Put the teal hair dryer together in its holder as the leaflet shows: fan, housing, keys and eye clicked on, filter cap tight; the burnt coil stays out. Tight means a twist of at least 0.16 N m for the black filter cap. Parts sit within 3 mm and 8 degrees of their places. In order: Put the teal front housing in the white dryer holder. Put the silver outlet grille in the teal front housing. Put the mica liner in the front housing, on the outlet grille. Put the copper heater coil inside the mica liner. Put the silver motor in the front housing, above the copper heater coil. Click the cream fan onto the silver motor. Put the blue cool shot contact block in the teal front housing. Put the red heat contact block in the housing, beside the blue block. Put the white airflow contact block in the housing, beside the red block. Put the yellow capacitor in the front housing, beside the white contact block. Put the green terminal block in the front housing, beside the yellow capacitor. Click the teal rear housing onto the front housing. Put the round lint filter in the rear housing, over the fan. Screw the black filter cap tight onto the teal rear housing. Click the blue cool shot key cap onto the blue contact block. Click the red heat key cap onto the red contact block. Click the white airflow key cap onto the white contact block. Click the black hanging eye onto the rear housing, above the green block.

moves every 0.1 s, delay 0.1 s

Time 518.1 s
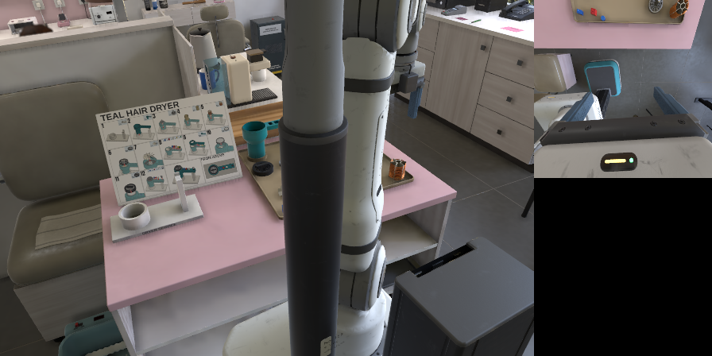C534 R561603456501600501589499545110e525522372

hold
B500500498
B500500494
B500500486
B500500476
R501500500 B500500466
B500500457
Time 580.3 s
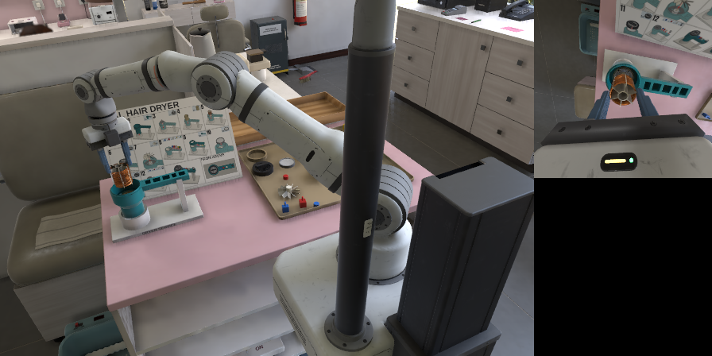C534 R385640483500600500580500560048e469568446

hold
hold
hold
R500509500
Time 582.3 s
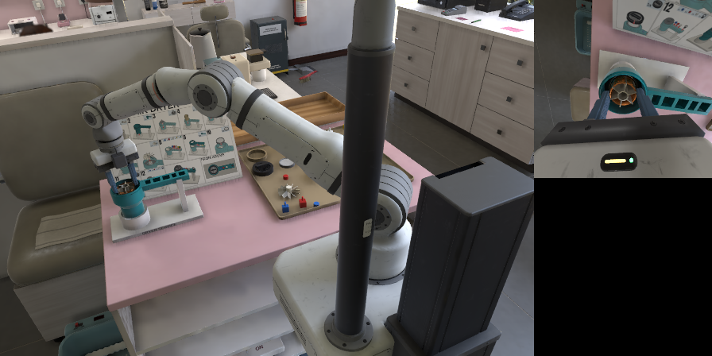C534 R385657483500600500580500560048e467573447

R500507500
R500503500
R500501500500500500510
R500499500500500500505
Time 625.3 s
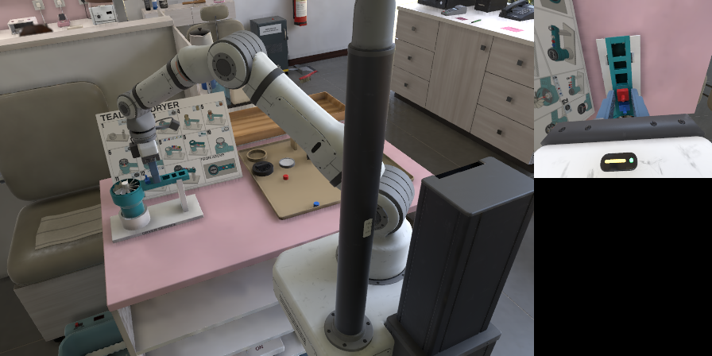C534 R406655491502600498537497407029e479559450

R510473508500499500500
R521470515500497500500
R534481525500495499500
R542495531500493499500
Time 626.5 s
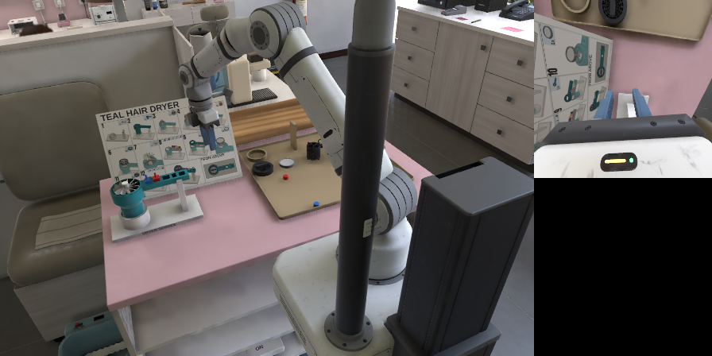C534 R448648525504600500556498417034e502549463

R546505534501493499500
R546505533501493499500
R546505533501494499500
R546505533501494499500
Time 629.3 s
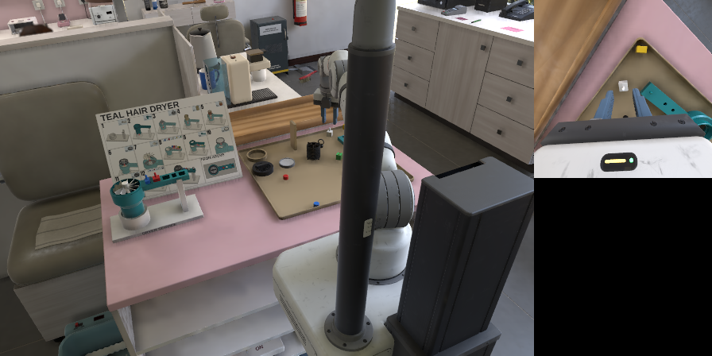C534 R547674605505599511590500456034e545595508

hold
hold
hold
R501507500498499501500
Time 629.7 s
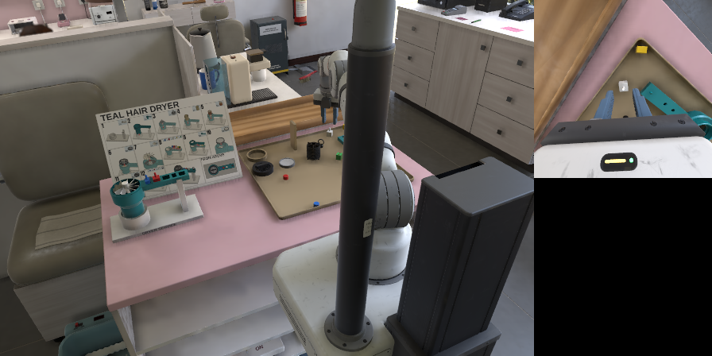C534 R547674605505599511590500456034e545595508

R501515500497499501500
R501523500497499501500
R500524501
R501519500
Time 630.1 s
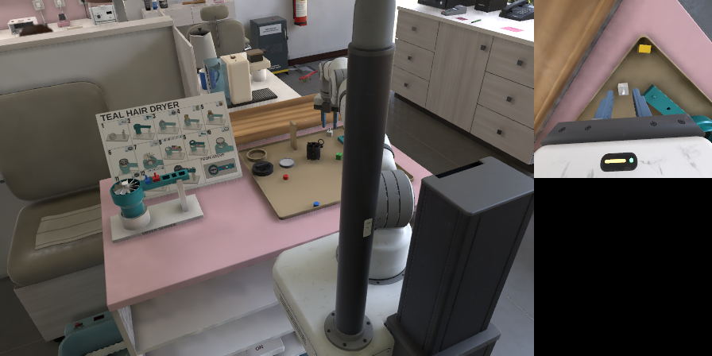C534 R548682605504600508591500458034e546604510

R501512500
hold
hold
hold
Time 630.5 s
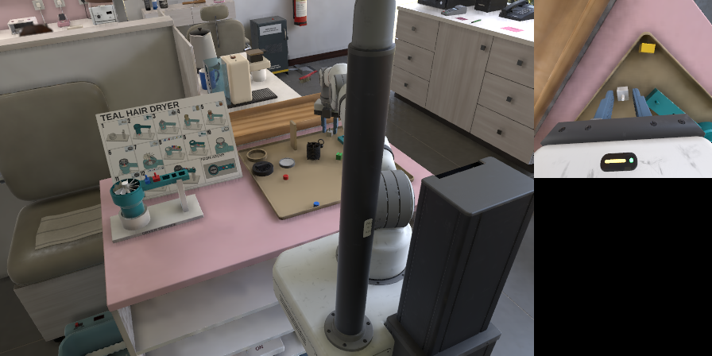C534 R548685605504600508591500458034e546606510

R500500500500500500466
hold
hold
hold
hold
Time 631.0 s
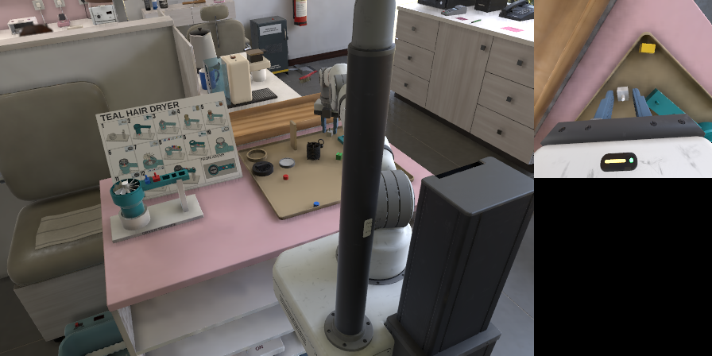C534 R548685605504600508591500458033e546606510

hold
hold
hold
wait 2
R500491499
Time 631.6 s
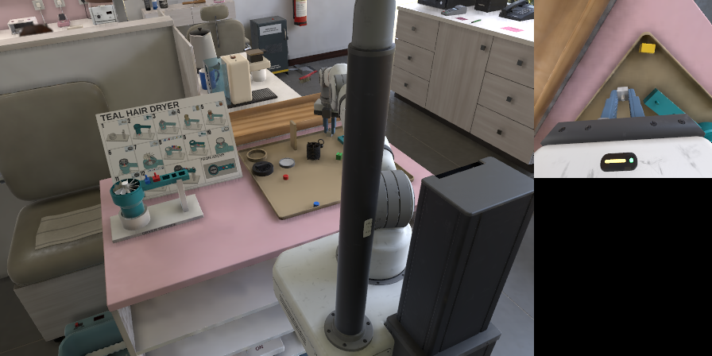C534 R548685605504600508591500458019e546606510

R499479498500501500500
R493464495500504500500
R486454490500506500500
R477453482499506500500
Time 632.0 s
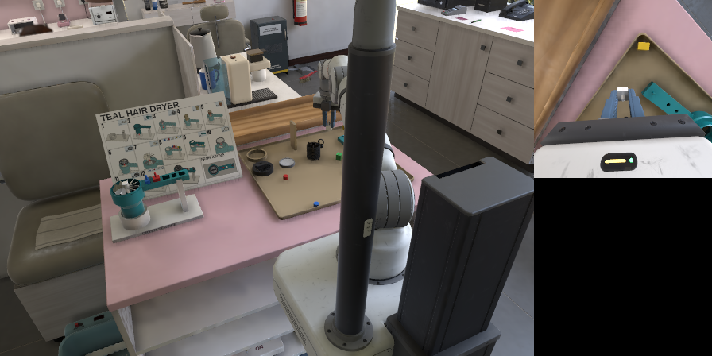C534 R546675604504600508589500454019e546600509

R469459476499506500500
R463468472500507500500
R459474469500507500500
R457479467499507500500
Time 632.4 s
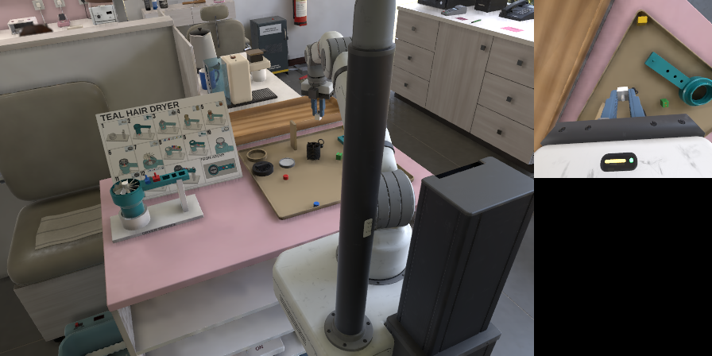C534 R533660593505600507584500446019e540579501

R456484466499507500500
R455488466500507500500
R455490465500507500500
R455492465499507500500
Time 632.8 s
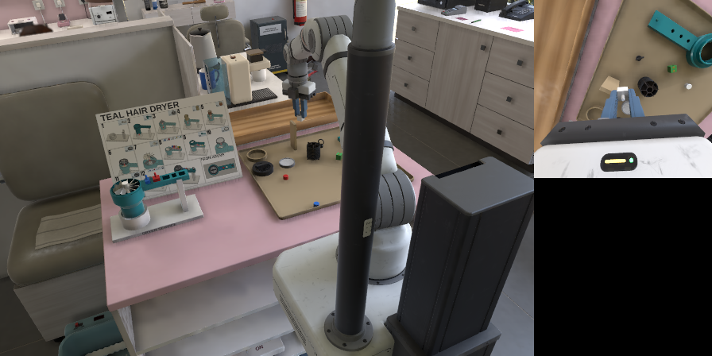C534 R513653577506600507578500437019e529561488

R455495466499507500500
R454496466500507500500
R454496465500506500500
R454495465500506501500
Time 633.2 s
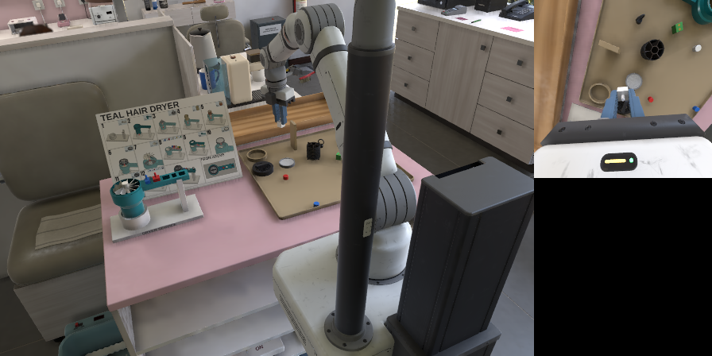C534 R495651562506600506571500430019e521554479

R455496465499507501500
R455496465499507500500
R454496465500507500500
R454496465500507500500
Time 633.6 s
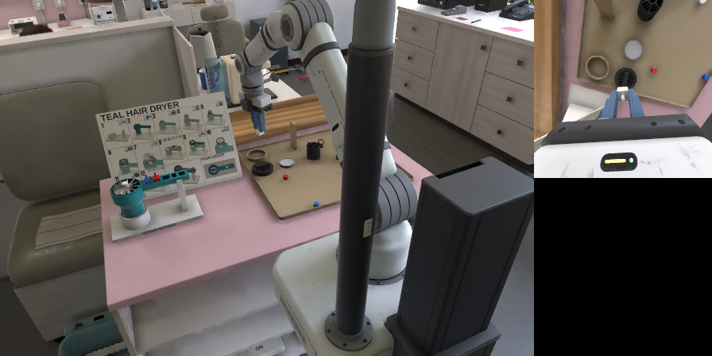C534 R477650547507600505564500423019e513549471

R455496465500507500500
R455496466500507500500
R454496465500507500500
R454496465499506500500
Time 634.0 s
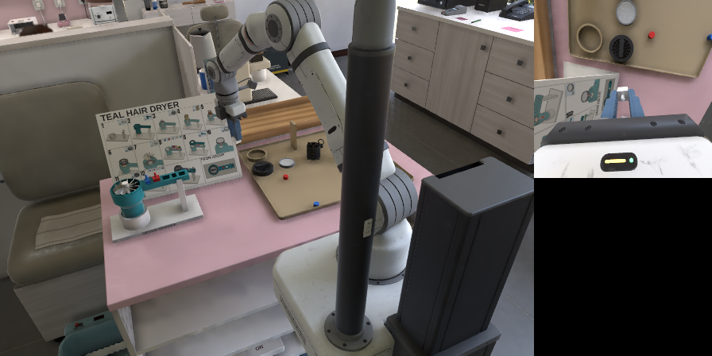C534 R461648533507600505557500418019e507548465

R454496465499506501500
R454496466500507501500
R454496466500507500500
R454496465500507500500
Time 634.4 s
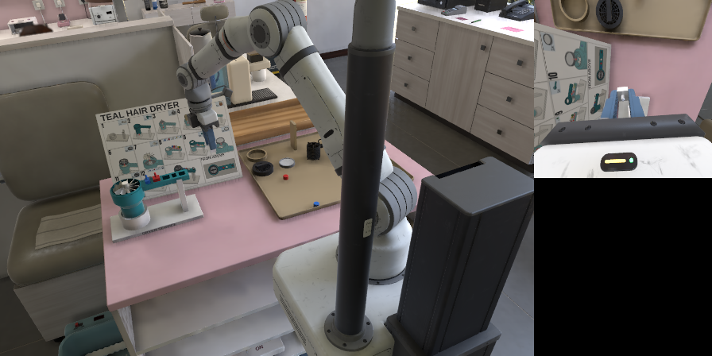C534 R442647518507600504549500413019e499548459

R455497465500507500500
R455496466500507500500
R455496467500506500500
R460498471500504501500
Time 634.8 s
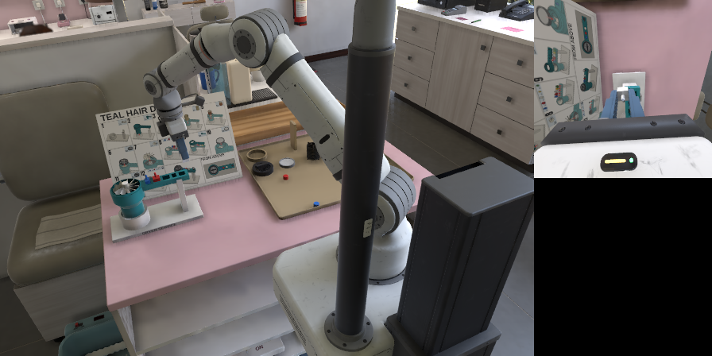C534 R424645503508600503540500408019e490551452

R469500476500503501500
R481502485
R490505492
R497507498
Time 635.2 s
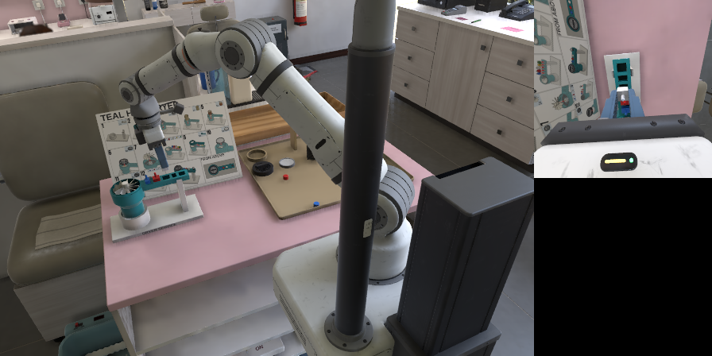C534 R413646494507600503536500407019e483554448

R500508499
R501505500
hold
hold
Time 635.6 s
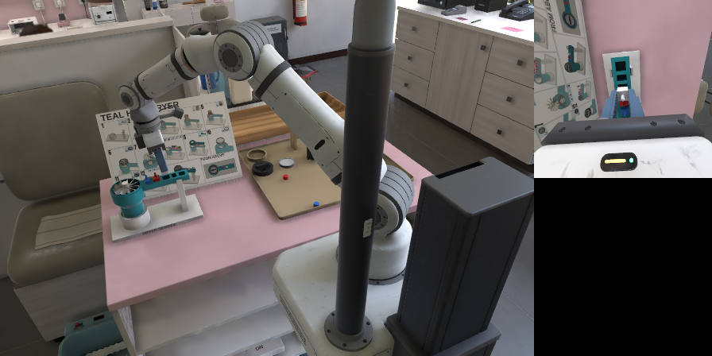C534 R412648494507600503536500407019e482555449

hold
R500500500
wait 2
R500504500
R500508500
R500510500
R500509500
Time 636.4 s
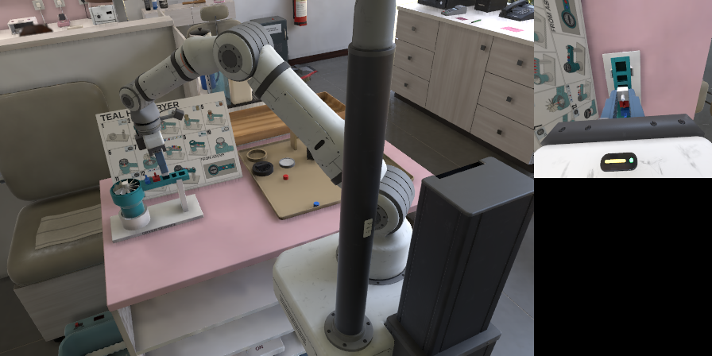C534 R412650494507600503537500407019e482556449

R501508500
R500508500
R500507500
R500506500
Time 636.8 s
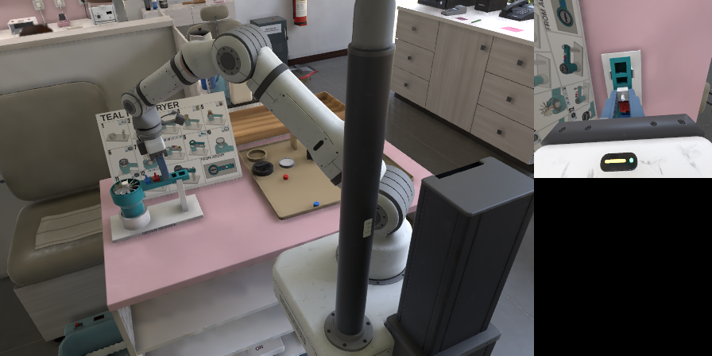C534 R412654494507600503537500407019e481557449

R500504500
hold
hold
R500501500499500500510
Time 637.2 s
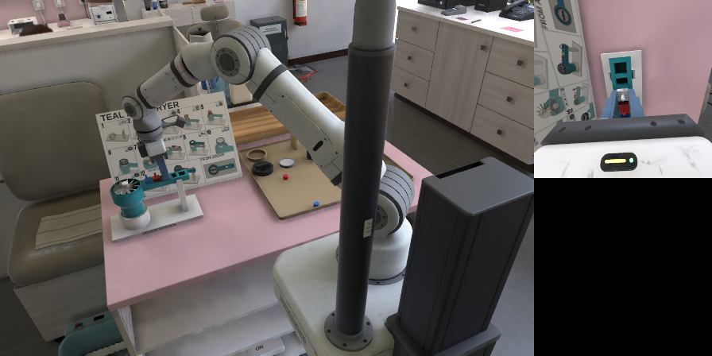C534 R412655494507600503537500407019e481557450

hold
hold
hold
R500495499
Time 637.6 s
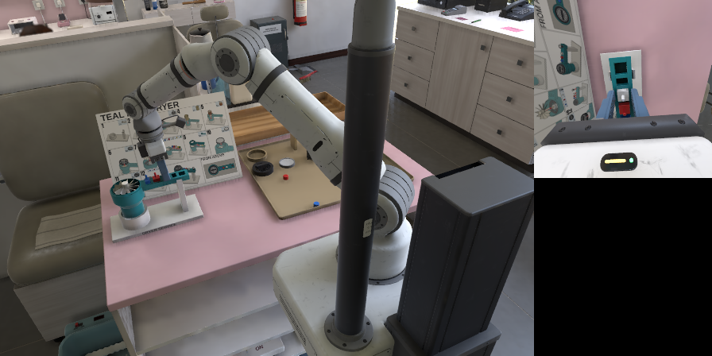C534 R412655494507600502537499407029e481558450

R500486500
R506476504501499499500
R516469511501498499500
R528474520500496499500
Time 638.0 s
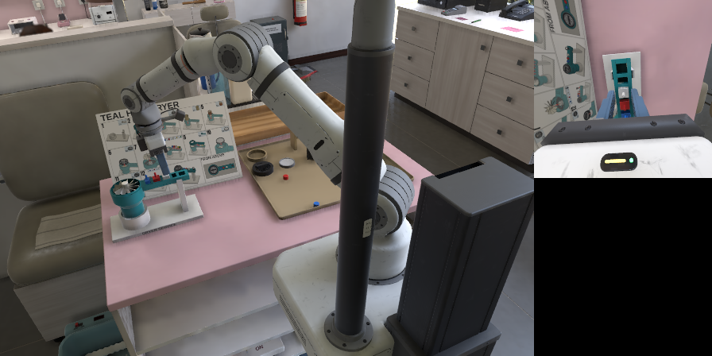C534 R415647496508600503538500407029e484554449

R539488528500495498500
R545501533501495497500
R547505534501496497500
R547505533501495498505
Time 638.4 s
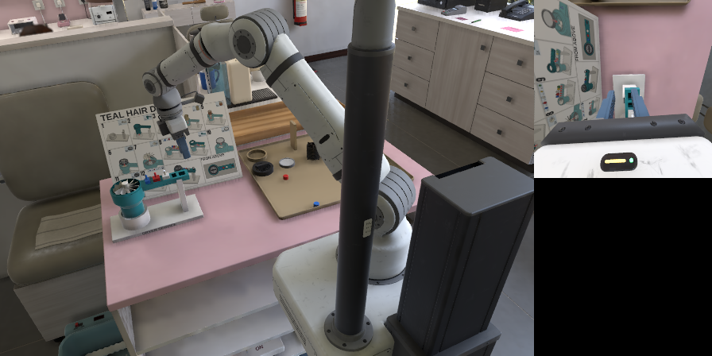C534 R432645509511599505544499410029e492550454

R547505534501495498500
R546506534502495498500
R547506534502495497500
R547506533501495497500
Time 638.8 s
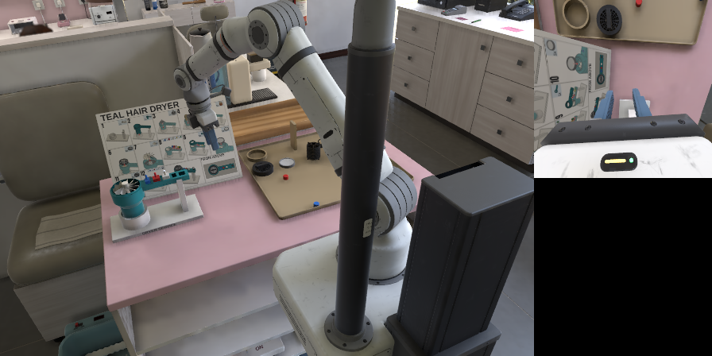C534 R448647522512599507550500413034e498548458

R547505534501495497500
R546506534502495498500
R546505534502495498500
R547505534502495498500
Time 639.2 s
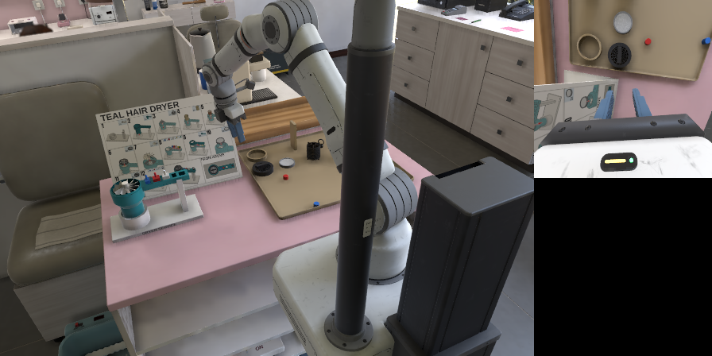C534 R467650537515598510556500417034e506548465

R547505534501496497500
R546506534501496497500
R546505534502495498500
R546505534502495498500
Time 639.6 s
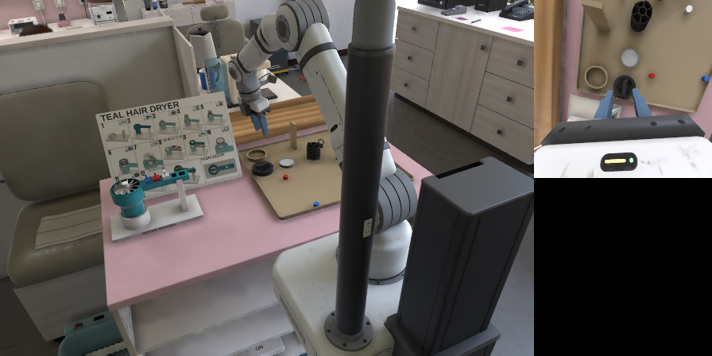C534 R488652554518598513562499421034e515551473

R547505534502495498500
R546506534502495498500
R546506534502495498500
R547505534502495498500
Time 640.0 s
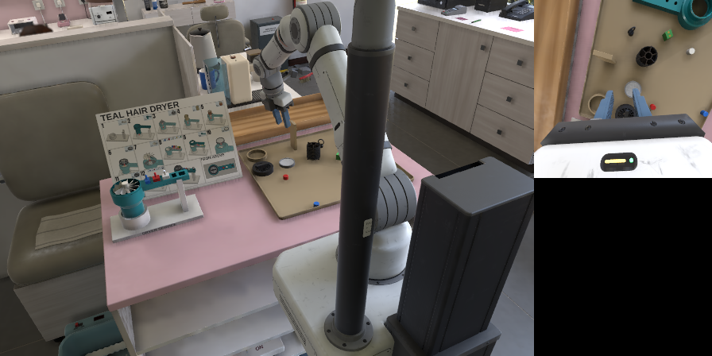C534 R506655569519597517567500426034e522555481

R547505534502495498500
R546505534502495498500
R546506534503495498500
R546505534503495498500
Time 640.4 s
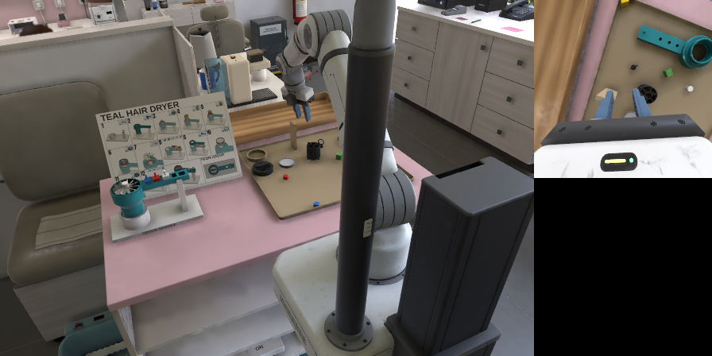C534 R523656582520596520572500430034e528560487

R546505534502495498500
R546506534502495498500
R546508534502495498500
R546510534503495498500
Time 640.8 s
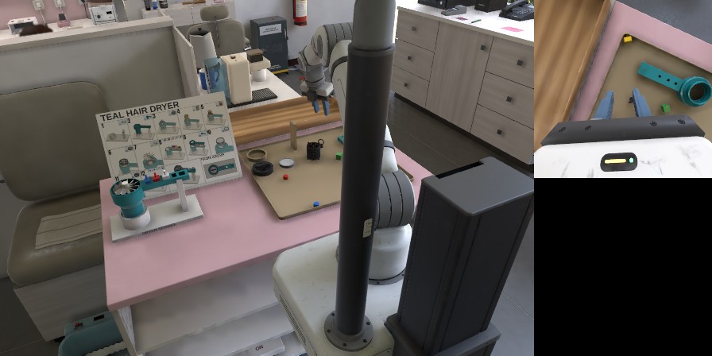C534 R543659599521595525577499436034e539572497

R545514533503495498500
R541521530503496499500
R535528527502496499500
R526530520502496499500
